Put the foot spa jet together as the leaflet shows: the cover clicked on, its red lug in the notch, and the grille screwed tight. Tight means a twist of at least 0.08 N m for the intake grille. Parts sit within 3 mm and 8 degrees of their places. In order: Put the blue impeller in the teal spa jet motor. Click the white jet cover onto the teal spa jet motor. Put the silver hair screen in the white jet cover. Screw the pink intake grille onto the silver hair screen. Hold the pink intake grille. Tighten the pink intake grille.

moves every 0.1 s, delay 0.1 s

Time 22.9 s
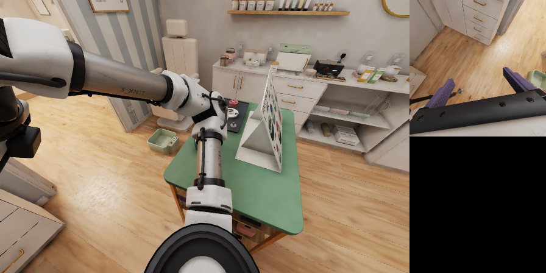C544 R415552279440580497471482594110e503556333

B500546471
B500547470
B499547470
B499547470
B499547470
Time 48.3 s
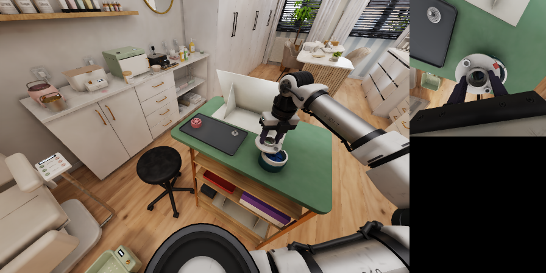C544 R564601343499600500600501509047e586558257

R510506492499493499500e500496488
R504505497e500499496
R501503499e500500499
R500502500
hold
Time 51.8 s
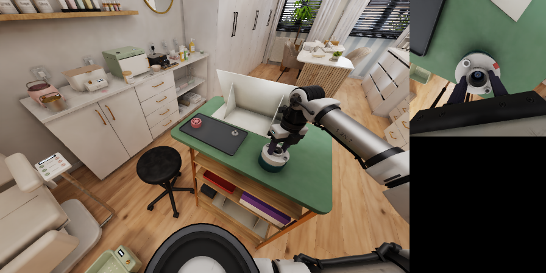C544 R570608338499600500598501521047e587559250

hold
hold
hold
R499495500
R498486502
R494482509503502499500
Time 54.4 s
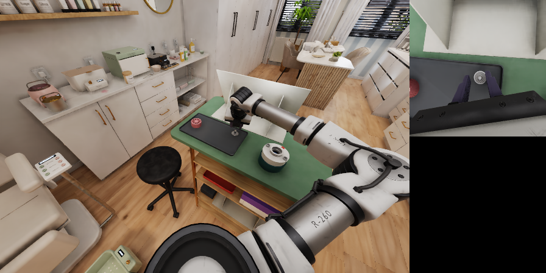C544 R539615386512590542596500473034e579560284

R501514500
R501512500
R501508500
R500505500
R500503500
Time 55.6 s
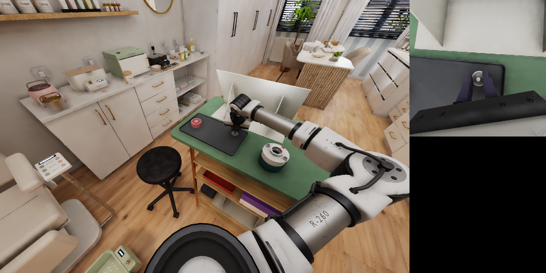C544 R539621386512590542596500473017e579563284

hold
hold
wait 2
R500489499
R501478497
R507470490500502500500
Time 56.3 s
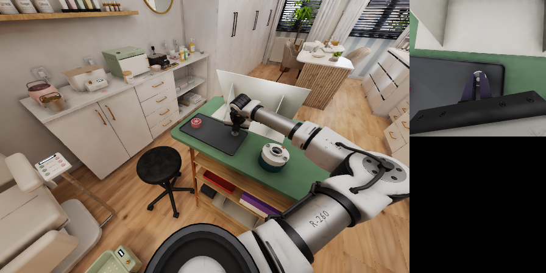C544 R539620386512590542596501473010e579562284

R513468481499505500500
R521469468499508500500
R527471459499510500500
R531473453499511500500
R532474451499511500500e508490450
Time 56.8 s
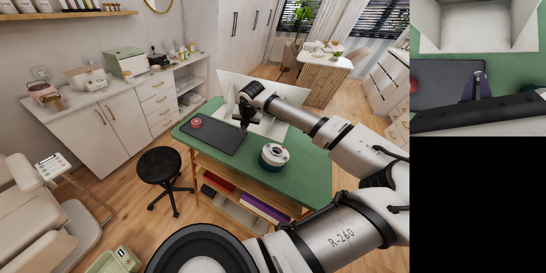C544 R547604374516590541593500463010e582554271

R534480450499512500500
R534487450500512500500
R533496451500511500500
R531502454500510500500
R523507467499508500500
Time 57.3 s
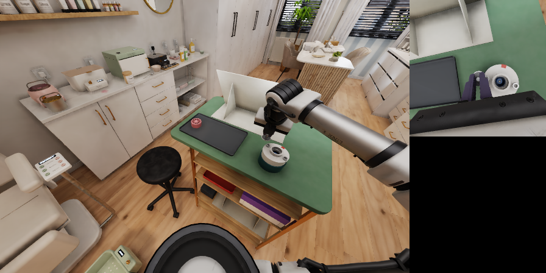C544 R564596349524590537584500445010e585551244

R514508480
R506507492499502500500
R502505497
R500503500
R500502500
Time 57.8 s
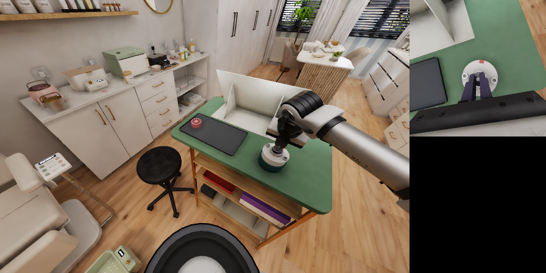C544 R571599340526590534579500439010e585553234

hold
hold
hold
R500501500
R499503500
R499504500
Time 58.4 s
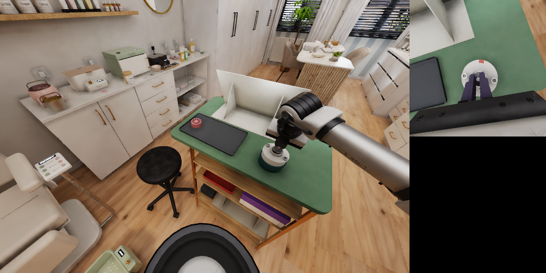C544 R571599340526590534579500439010e585553234

R500504500
R500504500
R500505500
hold
hold
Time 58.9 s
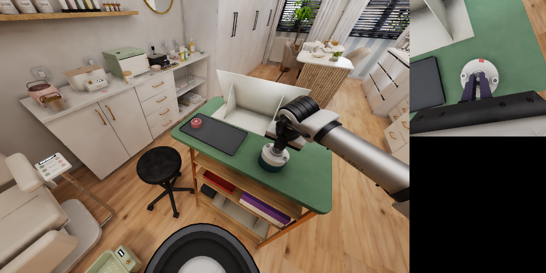C544 R571602340526590534579500439010e585554234

hold
R500502500
R500504500
R500505500
R500504500
R500503500
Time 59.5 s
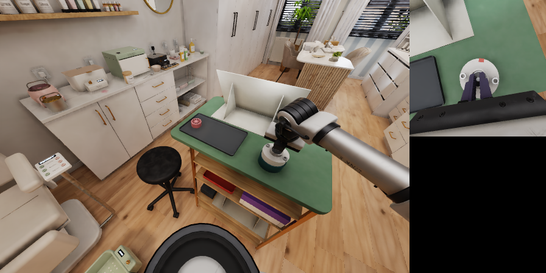C544 R571603340526590534579500439010e585555234

R500502500500500500510
R500501500500500500505
hold
hold
hold
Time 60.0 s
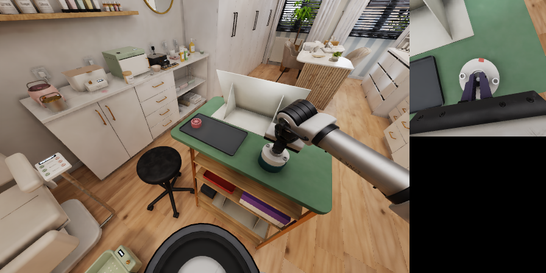C544 R571604340526590535579500439012e585555234

hold
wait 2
R499490500
R497480502500499499500
R491477507498494498500
R482482514494488498517
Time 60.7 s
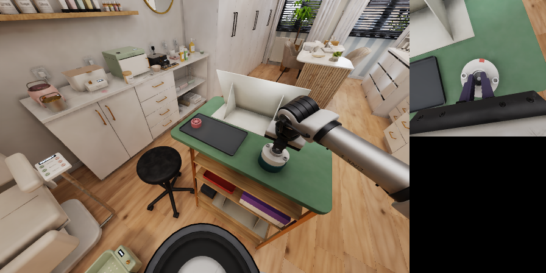C544 R570600340526590535580500439015e585553234

R470493524491480496500
R459503532488474495533
R452509535487470495500
R450510537487468495539
R450511537487467496500
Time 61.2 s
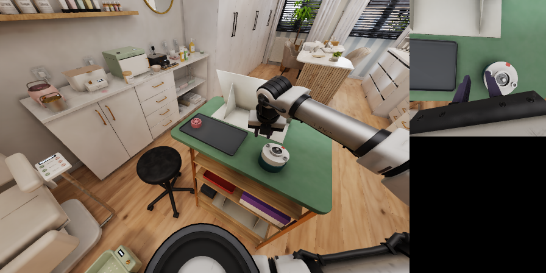C544 R554597352521594528595486473040e583548255

R451511538488467497526
R451511538489467497500
R451511537489466498500
R450511537490466499500
R450511537491466500500
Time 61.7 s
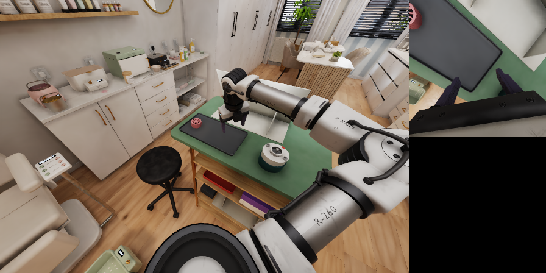C544 R528603371513598517592481535081e574549287

R451510537492466500500
R451511537492466501500
R451511537492466502500
R451511537493466502500
R455511534494469503500
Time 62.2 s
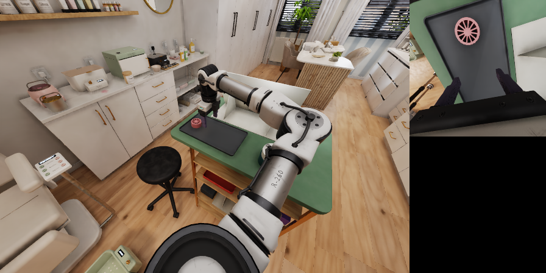C544 R503609390505600506555492583081e555556314

R462511529496473503500
R475511520498482502500
R487510511499490501500
R496507504
R500504502
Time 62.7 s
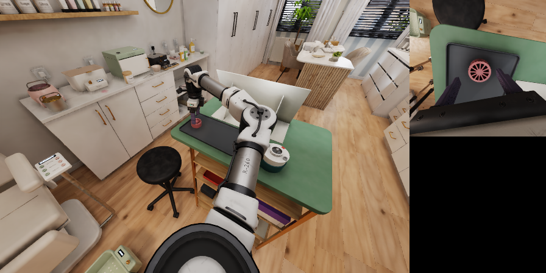C544 R486615402500600499518501598081e536563327

R501502501
R500502500
hold
hold
hold
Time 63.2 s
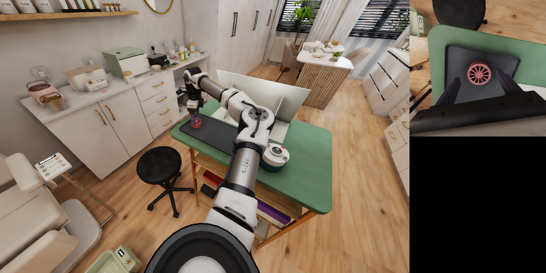C544 R486616402500600499517501598081e536564327

R501506501
R501512501500500500488
R501515501
R500514500
R500510500
R500506500
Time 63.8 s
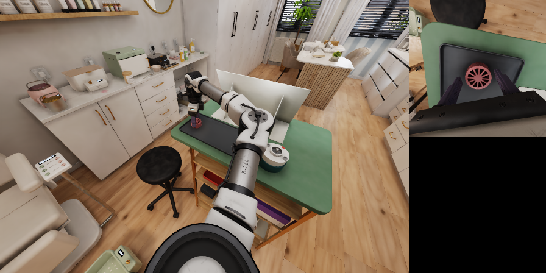C544 R486621403500600499517501598069e536566327

R501503500
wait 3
R500500500500500500460
R500500500500500500460
R500500500500500500460
hold
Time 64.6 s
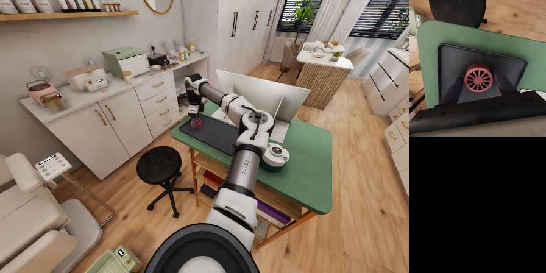C544 R486623403500600499517501599069e537567327

R500500500500500500460
R500500500500500500490
R500494500500500500490
R500484500500499500490
R505476496500496500500
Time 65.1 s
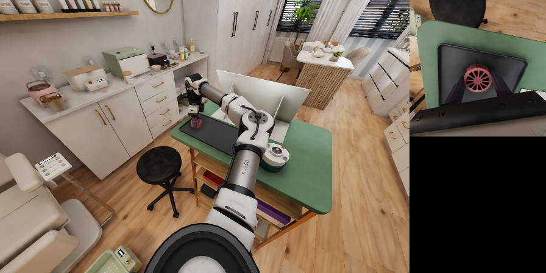C544 R486623402500600499517501598056e537567327

R514473488500492500500
R526475479500486500500
R537480471500479500500
R545485466500474500500
R548486463499472500500
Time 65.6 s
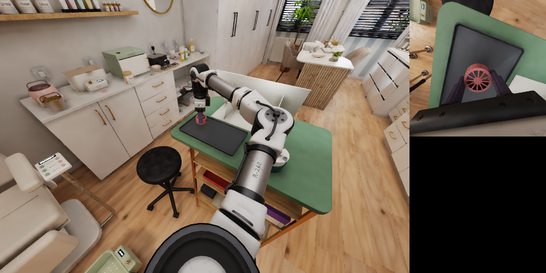C544 R496611395500600500498500600056e547561320

R549487462499472500500
R549487461499471500500e540502460
R549487461499471500500e537504458
R549487462499471500500e532496455
R549487462499472499500e527486452
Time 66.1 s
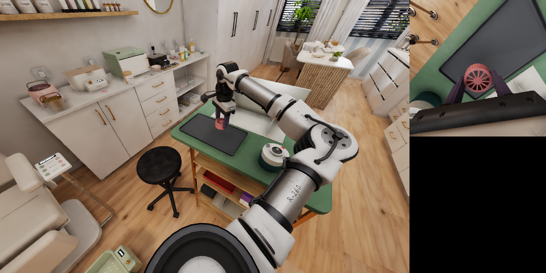C544 R521603376499600500450499586056e569560300

R549486462499472499500e524490453
R549487461499472500500e522495452
R550489462499471500500e518491449
R550492462500471500500e515494450
R549496462500472500500
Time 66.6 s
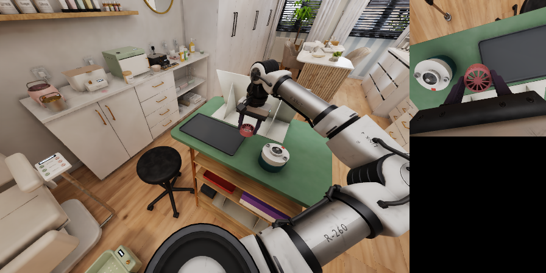C544 R546597357499600500414499551056e581555275

R547501464499474500500
R542505468499476499500e506499460
R531508476499482499500e503496467
R518509485500489500500e501498481
R508509494500495500500e502505492
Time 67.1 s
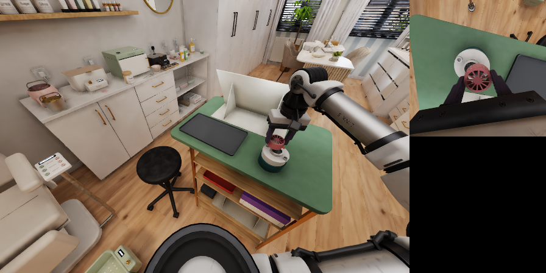C544 R568597340499600499401499510056e586556253

R503506499
R500503500
R499502500
R500502500
hold
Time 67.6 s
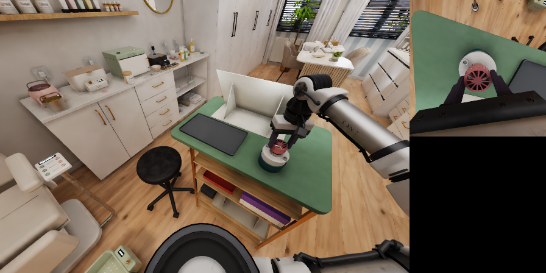C544 R570600339499600499400499506056e587558251

hold
hold
R500501500
R501503499
R501504499
R500504500
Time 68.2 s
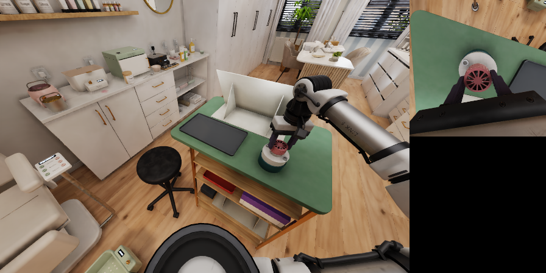C544 R570601338499600499400499506056e587559251

R500504500
R500505500
R500506500
R500505500
R500503500
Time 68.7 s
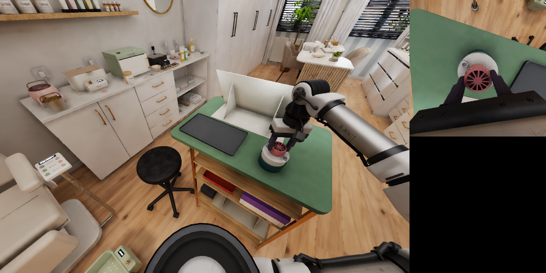C544 R570604338499600500400499506056e587560251

hold
hold
R501503500500509500500
R500503500500521500500
R500503500500537499500
R500503500500550500500
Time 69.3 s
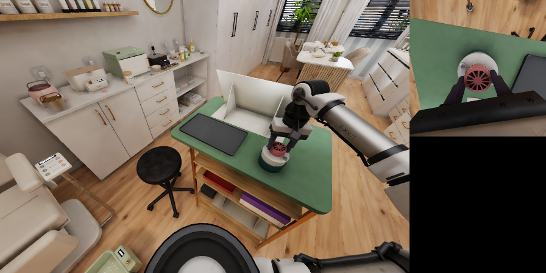C544 R570604338499600500403499525056e587559251

R500503500500558500500
R500503501500559500500
R500503501500559500500e494481498
R500503501500560500500
R500503501500560500500e497491499
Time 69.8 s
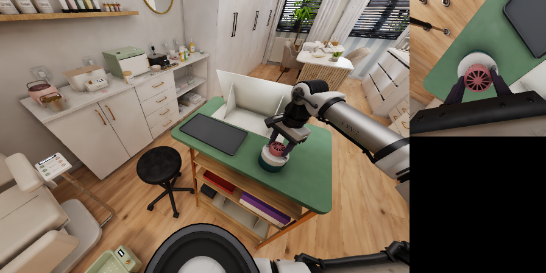C544 R570604339499600500469500595056e585552250

R500503501500559500500e500500500
R500503501500559500500
R500503501500560500500e500501501
R501503501500560500500
R501503501500559500500e501503502
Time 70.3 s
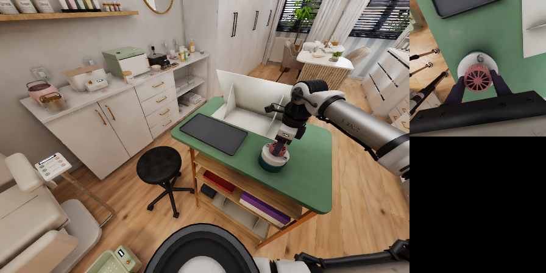C544 R570604339500600500567500575056e584548250

R501503500500559500500e501503500
R501503500500559500500e501502500
R501503500500560500500e502505500
R501503500500560500500
R501503500500560500500e500500500
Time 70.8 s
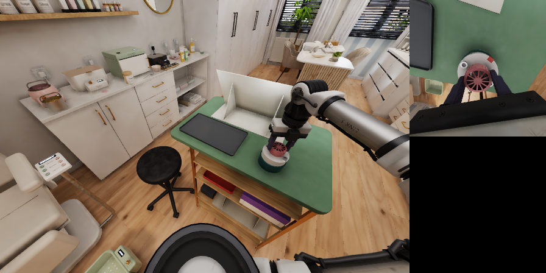C544 R570604339500600500598500480056e584549250

R501503500500559500500e500501499
R500503500500559500500e500501499
R500503500500559500500e501503499
R500503500500560500500
R500503500500560500500e501501499
